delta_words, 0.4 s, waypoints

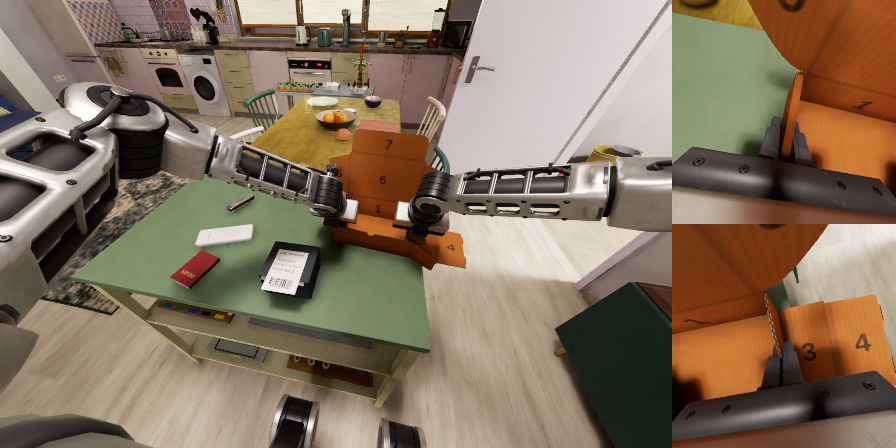R 198 417 413, 11 90 42, 96 1 -26, 2. L 12 414 475, 16 79 59, 96 1 -27, 12. Base. Camera 435, 0 68 73, 100 0 0

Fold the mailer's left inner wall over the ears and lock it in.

R right 3 down 5 tipaway 0 close 2 L right 1 up 5 away 1 tipaway 1 close 4 B500500500
